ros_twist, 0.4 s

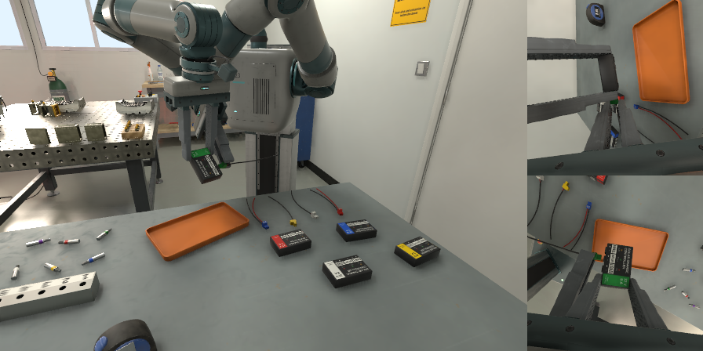R 577 59 190, -8 -15 -99, 89 -45 0, 49. L 537 109 161, 51 61 -61, -28 -55 -79, 14. Camera 1085 414 395, -86 -32 -40, -36 93 1

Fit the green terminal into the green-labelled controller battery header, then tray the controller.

right_twist: {linear: {x: 0.000, y: 0.000, z: 0.000}, angular: {x: 0.00, y: 0.00, z: 0.00}}
right_gripper: {position: 0.039}
left_twist: {linear: {x: 0.004, y: -0.005, z: 0.004}, angular: {x: 0.00, y: 0.04, z: 0.05}}
left_gripper: {position: 0.000}
